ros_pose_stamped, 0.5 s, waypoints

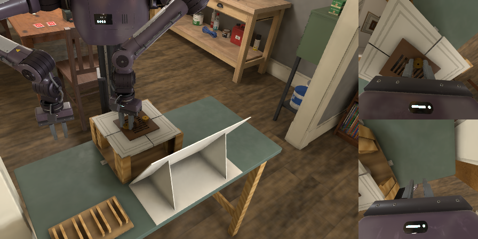R 394 -231 162, 0 1 -100, 15 -99 -1, 23. L 373 6 156, 0 0 -100, -56 -83 0, 25. Base. Camera 1190 -80 846, -73 27 -62, 28 96 8
right_pose: {position: {x: 0.3936, y: -0.2309, z: 0.1621}, orientation: {x: -0.997, y: -0.078, z: 0.002, w: 0.003}}
right_gripper: {position: 0.0233}
left_pose: {position: {x: 0.3727, y: 0.0059, z: 0.1560}, orientation: {x: -0.956, y: 0.293, z: 0.002, w: 0.001}}
left_gripper: {position: 0.0249}
base: {forward: 0.0000, left: 0.0000, turn_left: 0.000}

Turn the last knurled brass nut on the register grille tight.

right_pose: {position: {x: 0.3940, y: -0.2310, z: 0.1620}, orientation: {x: -0.997, y: -0.077, z: 0.001, w: 0.002}}
left_pose: {position: {x: 0.3727, y: 0.0052, z: 0.1564}, orientation: {x: -0.917, y: 0.400, z: 0.001, w: 0.002}}
left_gripper: {position: 0.0224}
base: {forward: 0.0000, left: -0.0001, turn_left: 0.000}
